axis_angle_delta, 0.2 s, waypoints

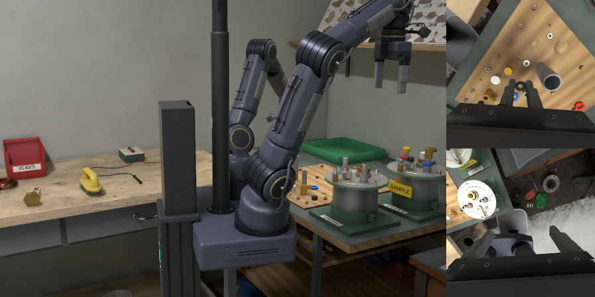R 413 -161 495, 0 0 -100, 0 -100 0, 110. L 356 485 140, 0 0 -100, 64 77 1, 21. Base. Camera -293 -1360 655, 19 95 -25, 98 -20 -1

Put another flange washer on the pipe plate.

right position: 0.0 0.0 0.0; rotation: 0.74 -0.67 0.07 0.1
left position: 2.1 -9.6 6.0; rotation: -0.01 0.00 -1.00 10.7; gripper: 0.0
base: 0.0 0.1 0.0
